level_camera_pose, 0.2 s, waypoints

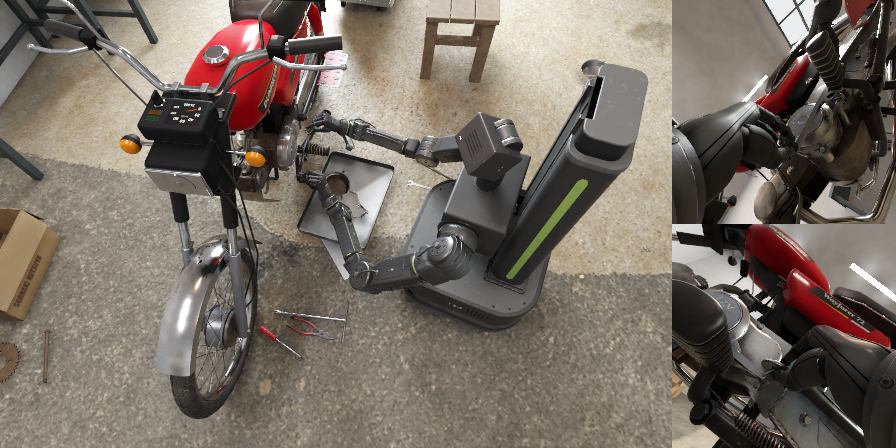R -195 1248 1094, -98 22 -4, -22 -98 -2, 0, tips 13 33 104, 14 44 105, 5 38 53, -8 36 47, -18 36 43. L -212 1263 880, -92 -10 37, -31 78 -55, 0, tips 12 -33 103, 21 -50 106, 4 -40 103, -8 -36 47, -18 -35 42. Base. Camera 1551, -7 88 47, 100 7 0
R451812523402522496478402498000t500500500i500500500m500500500r500500500l500500500 L447816470408490537469578445000t500500500i500500500m500500500r500500500l500500500 B500500500

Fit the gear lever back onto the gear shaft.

R452813523401510496490401498000t504520491i504483492l501499500 L447816470410479537460574445000t503483493i497512496m500505497r500501501l501501501
